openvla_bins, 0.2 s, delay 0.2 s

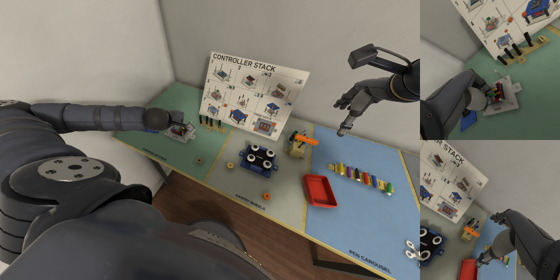R 356 -62 380, 0 60 80, 45 -71 53, 96, tips 15 -12 123, 21 106 124, 4 106 125, -13 107 122, -28 104 102. L -141 -51 646, -8 49 87, -24 83 -50, 0, tips 13 -42 123, 16 -55 125, 7 -45 63, -10 -43 56, -22 -42 51. Head 27 53. Camera 1361, 0 -60 -80

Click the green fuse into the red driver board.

128 128 128 128 128 128 255 128 128 128 128 128 128 128 128 128 128 128 128 128 128 128 128 128 127 130 135 120 0 128 128 128 128 128 128 128 128 128 128 128 128 128 128 128 128 128
